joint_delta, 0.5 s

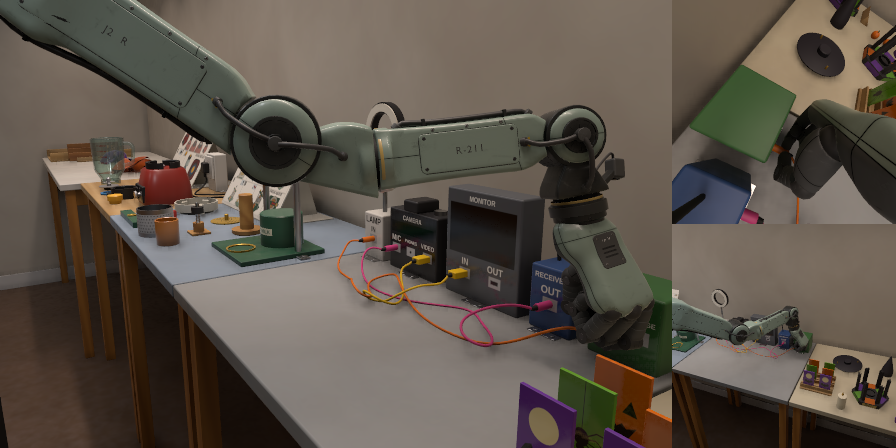R joints -13 47 48 -9 -85 70, 779 165 37, -15 41 -90, 54 -73 -42, 0, tips 22 44 128, 25 67 131, 8 54 76, -14 52 68. Torso joints 629. Base. Camera 581 -569 346, -17 96 -22, 98 18 -2

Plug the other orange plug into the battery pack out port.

R497508483499510504500t505524485i506476483m500500500r500500500 B500500500
